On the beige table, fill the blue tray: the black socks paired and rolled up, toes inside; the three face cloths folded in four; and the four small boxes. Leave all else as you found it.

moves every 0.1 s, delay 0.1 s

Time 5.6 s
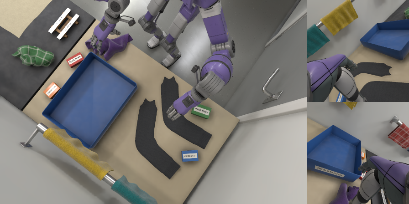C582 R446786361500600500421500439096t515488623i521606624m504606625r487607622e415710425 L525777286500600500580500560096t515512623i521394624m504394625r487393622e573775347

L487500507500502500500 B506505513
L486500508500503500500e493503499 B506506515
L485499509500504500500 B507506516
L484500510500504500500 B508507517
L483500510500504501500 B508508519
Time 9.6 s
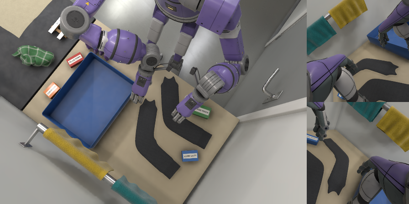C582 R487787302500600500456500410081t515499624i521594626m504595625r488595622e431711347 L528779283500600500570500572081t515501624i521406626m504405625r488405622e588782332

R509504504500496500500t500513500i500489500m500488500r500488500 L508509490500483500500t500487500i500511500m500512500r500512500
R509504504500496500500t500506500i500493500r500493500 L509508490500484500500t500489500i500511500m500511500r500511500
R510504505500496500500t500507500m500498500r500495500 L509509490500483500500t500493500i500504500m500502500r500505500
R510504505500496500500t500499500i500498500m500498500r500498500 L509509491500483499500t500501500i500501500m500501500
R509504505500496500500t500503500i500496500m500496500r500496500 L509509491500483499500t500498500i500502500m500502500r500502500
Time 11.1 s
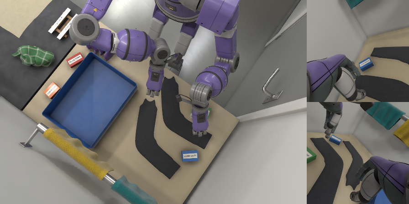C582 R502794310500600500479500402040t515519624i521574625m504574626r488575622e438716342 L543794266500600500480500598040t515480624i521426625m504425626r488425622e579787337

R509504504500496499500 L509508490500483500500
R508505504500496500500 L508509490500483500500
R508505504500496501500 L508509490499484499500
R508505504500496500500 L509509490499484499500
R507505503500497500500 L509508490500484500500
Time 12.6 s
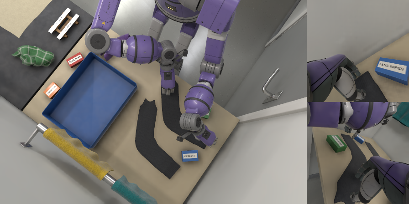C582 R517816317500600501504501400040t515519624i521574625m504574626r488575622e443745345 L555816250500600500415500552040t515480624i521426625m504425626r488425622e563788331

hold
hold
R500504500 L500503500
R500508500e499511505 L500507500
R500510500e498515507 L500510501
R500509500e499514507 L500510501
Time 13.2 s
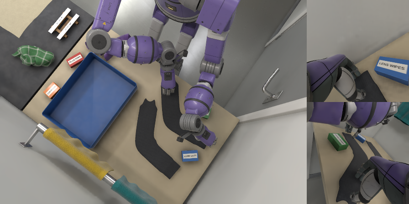C582 R517818317500600500505500400040t515519624i521574625m504574626r488575622e443748346 L555818250500600500415500552040t515480624i521426625m504425626r488425622e563788331

R501509501 L500510501
R500509501 L500508501
L500505501
R500502500
R500502500500500500500 Lt500501500
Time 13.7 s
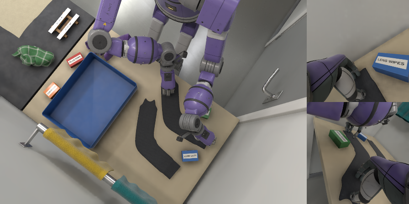C582 R517823317500600500505500400040t515519624i521574625m504574625r488575622e443752348 L555822251500600499415501552039t515480624i521426625m504425625r488425622e563788333

hold
Rt500503500i500498500m500497500r500497500 Lt500498500i500502500m500503499r500503500
R500502499t500505500i500495500m500495500r500495500 L498503501t500495500i500504500m500505500r500505500
R500502498m500495500r500495500 Lr500505500
R500502497t500504500i500495500m500495500r500495500 L497502502i500504500m500504500r500505500
R500501497t500504500i500495500m500495500r500495500 L497502502t500496500i500504500m500505500r500505500
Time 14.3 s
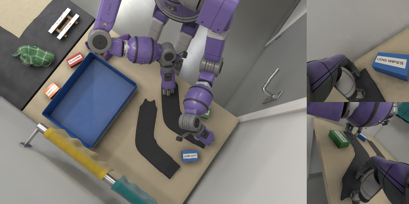C582 R517823317500600500505500400033t515523624i521570625m504570625r488571622e443753348 L555823251500600499415501552033t515478624i521429625m504429625r488429622e562789333

R500501497i500496500m500496500r500495500 L497502502t500496500i500504500m500505500r500505500
R500501497t500504500i500495500m500495500r500495500 L497502502t500497500i500504500m500504500r500505500
R500501498t500504500i500495500m500496500r500495500 L497502502t500497500i500504500m500504500r500505500
R500501498t500504500i500496500m500496500r500495500 L498502502t500497500i500504500m500504500r500505500
R500501497t500504500i500495500m500496500r500495500 L498502502t500497500i500504500m500504500r500505500
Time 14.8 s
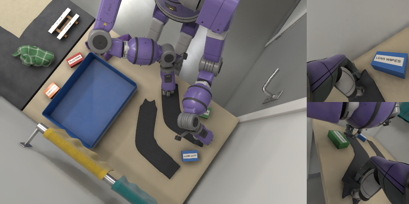C582 R517823315500600500505500400021t515527624i521563625m504563625r488563622e444752348 L553823252500600500415501552022t515472624i521435625m504436625r488437622e562789333

R500501497t500504500i500495500m500496500r500495500 L497502502t500497500i500504500m500504500r500505500
R500501497t500505500i500496500m500496500r500495500 L497502502t500497500i500504500m500504500r500505500
R500501497t500505500i500495500m500496500r500494500 L497502502t500497500i500504500m500504500r500505500
R500501497t500505500i500495500m500496500r500494500 Lt500497500i500504500m500504500r500505500
R500501498t500505500i500495500m500496500r500494500 L498502501t500497500i500504500m500504500r500506500
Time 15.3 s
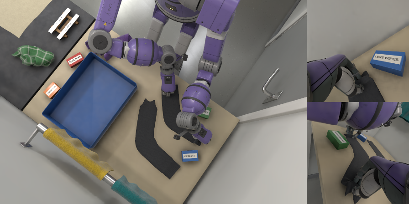C582 R517823314500600500505500400009t515533624i521557625m504557625r488555622e444752348 L552823252500600499415501552011t515467624i521441625m504442625r488444622e561789334

Rt500505500i500495500m500496500r500494500 L498502501t500497500i500504500m500504500r500506500
R500501499t500506499i500495499m500496500 Lt500496500i500504500m500504500r500506500
Rt500506499i500494498m500495500 Lt500496500i500504500m500504500
Rt500507499m500495500 Lt500495500i500504500m500504500
Rt500502500i500499500m500495500 Lt500494500i500505500m500505500
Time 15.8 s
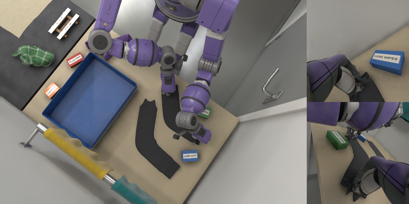C582 R517822313500600500505500400000t515537625i521552626m504552625r488548622e444752348 L552822253500600500415501552002t515464625i521446625m504447625r487453622e561789334

Rt501509498i499496499m500498499 Lt500493500i500505500m500505500
Rt502522492i499488496m501494497 Lt500498499i500506498
Rt504533485i498481492m501491495 Lt501482494i499510496m500505497
Rt504535483i498480491m501490495 Lt503470488i498516493m501509495
Rt505535483i497480491 Lt504462483i498520491m501510494
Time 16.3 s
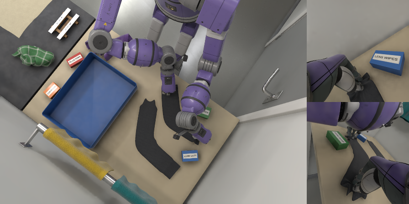C582 R518822313500600500505500400000t515538625i522550626m505550626r488547622e444752348 L552822253500600500415501552000t515465626i521449626m504450626r488454622e561789334

hold
R499500500 L500501500
R499495500499500501500 L500496500500500502500
R499488499498500503500 L499489500499500503500
R500480499498500504500e504487492 L499481500498500504500
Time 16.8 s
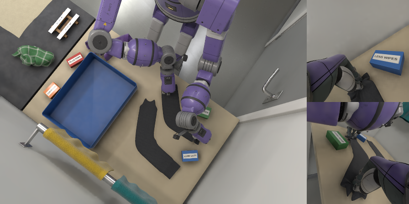C582 R517822313499600500505500400000t514539625i521550626m505550626r488547622e444752348 L552822253499600500415499552000t515462625i521448626m504450626r488454622e561789334

R500476500498500505500e504484491 L499476500497500505500
R498474499497500506500e504484492 L498474498497500505500
R497475497497500506500e503485493 L497475497497500505500
R495478495497501505500e502485494 L494478494497500506500
R493480493497501505500 L491480492497501506500
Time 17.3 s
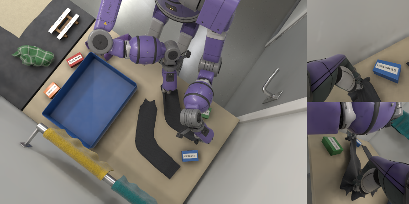C582 R516809312490599494505495400000t514539625i521550626m505550626r488547622e446744344 L550809252490599494415495552000t515462625i521448626m504450626r488454622e561788333

R491482492498501506500 L487481490497502505500
R490484490498501506500 L485484488498502505500
R489486489497502505500 L484486487498501505500
R488487489497502505500 L484487487497501505500
R487486488497502505500 L484487487497502505500
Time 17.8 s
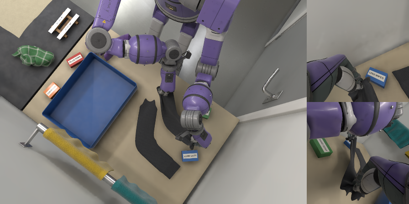C582 R511800307480598490503490401000t514539625i521550625m505550626r488547622e445737342 L543800246480598490417489554000t515462625i521448626m504450626r488454622e556785327

R488487488498502504500 L484487487497502505500
R488487488498502505500e498486497 L484486486497502505500
R488488489497502505500 L484488487498502504500
R491491491498501504500 L488491490498502503500
R494493494499501502500 L492493493498501503500
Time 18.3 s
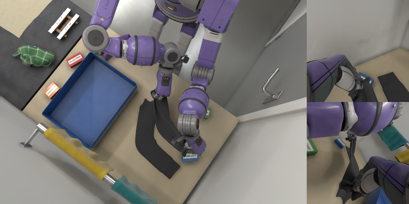C582 R504792301471595486501486401000t514539625i521550625m505550626r488547622e444731341 L534793239472595486420484558000t515462625i521448626m504450626r488454622e551781321

L497497497
hold
R500500500 L500500500
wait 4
R497502497 L496502497
R494503494500501500500 L491503493500501500500
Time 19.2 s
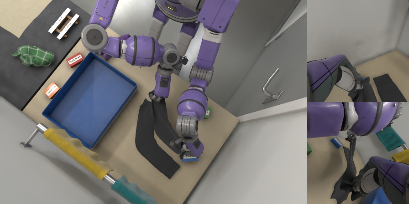C582 R502790299469594485500485401000t514539625i521550625m505550626r488547622e444730341 L532791237469594485421483559000t515462625i521448626m504450626r488454622e549780320

R490505492500502500500 L487504490500502500500e497494493
R488505490500502500500 L484505488500502500500e501492490
R488505489500502499500 L483505487500502500500e503490488
R488505489500502499500 L484505487500503500500e503490488
R488506489500502500500 L484505487e502490488
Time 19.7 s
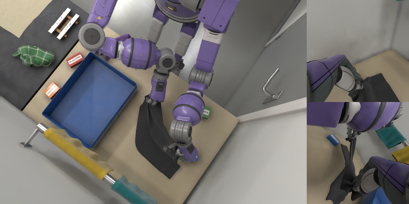C582 R498793295469594486498485401000t514539625i521550625m505550626r488547622e441730342 L525793232469594486422483561000t515462625i521448626m504450626r488454622e548777316

R488506489500502500500 L484506487500502500500e497490490
R487505489500502499500 L484506487500502500500
R488505489500502499500 L483505488499502501500
R488506489500502499500 L483505488499503501500e493489492
R488506489500502499500 L483505487500503500500e496486489
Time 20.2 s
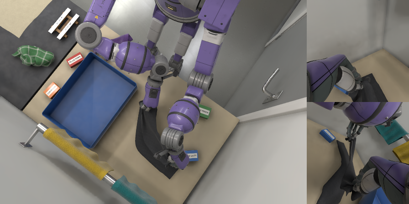C582 R491796289470595488493485401000t514539625i521550625m505550626r488547622e438731343 L516796225468594487425483564000t515462625i521448626m504450626r488454622e546771311

R489506490500502499500 L485505487500502500500e494486489
R489508491501503499500 L485508488500502500500
R491510492501502498500 L487510490499502499500
R494515493501502496500e499505502 L491515492499501498500
R498518496501501495500 L496519496499501497500
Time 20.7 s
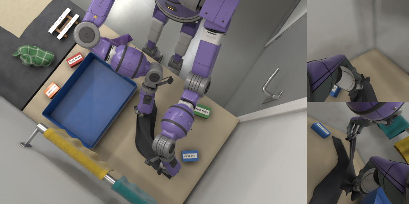C582 R485799284471595490489486402000t514539625i521550625m505550626r488547622e436733345 L508799219468594489428484567000t515462625i521448626m504450626r488454622e542764306

R502519499502500494500 L501519499499500496500
R504520501502500493500 L505521502499500496500
R505518501502500493500 L506519502499500496500
R505519502502500493500 L506520502499499495500
R505520502503500492500 L505520502500499494500
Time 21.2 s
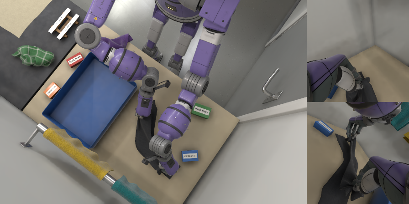C582 R486810283483598494487492401000t514539625i521550625m505550626r488547622e436739347 L508810217475596487427490568000t515462625i521448626m504450626r488454622e540765307

R505520501503500491500 L505518502500500493500
R505519502503500491500e498510505 L505517503500500493500
R504515502502500493500e498507503 L504514502500500494500
R502510501501500495500e499505503 L503509501500499496500
R501505500501500497500
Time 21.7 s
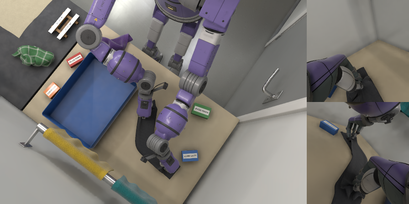C582 R489820284497600499486499401000t514539625i521550625m505550626r488547622e435745349 L511820219487598487426499567000t515462625i521448626m504450626r488454622e538765307

L501501500
hold
hold
L500500500
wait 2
R500501501t505529486i498485493m499493495r500502500 L501501499t503469486i499518492m501508496r500497500
R500501502t503511495i499500499m499506499r500507500 L501501498t501488494i500502498m500495499r499489501
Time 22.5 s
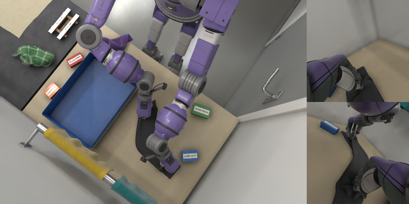C582 R490821284500600500486500401000t514539625i521550625m505550626r488547622e435746350 L512821219488598487426500567000t515462625i521448626m504450626r488454622e537764307

R500501503t501488499i500518500m499516500r499523500 L502500498501500499500t500512499i501484500m500484500r499480501
R501500503t501479500i500523500m500520500r499525500 L502500498t500520500i502480500m500478501r499478501
R501500502t502475501i499522499m500516500r500519500 Lt500523500i501481499m500483499r501486499
R500500502t500485501i499512500m500512500 L501500498t500513500i500488499m500489499r501492499
R500500502t500495500m500506500 L502500498t500504499i500496499r501494499
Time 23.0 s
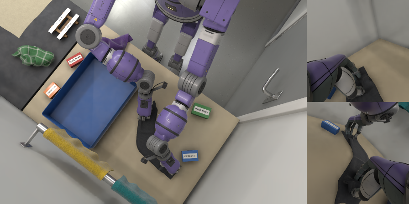C582 R490822285500600500486500401031t515523624i522571625m504569625r487572622e435746350 L513821218489599488426500567032t515477625i521429626m504430626r487431623e536762306

R500500502m500503500 L502500498501500500500
R500500502t500501500i500499500 L502500498t500499500
R500500503t500501500 L501500498
R501501503 L502501499500500499500
R501501503 L502501499
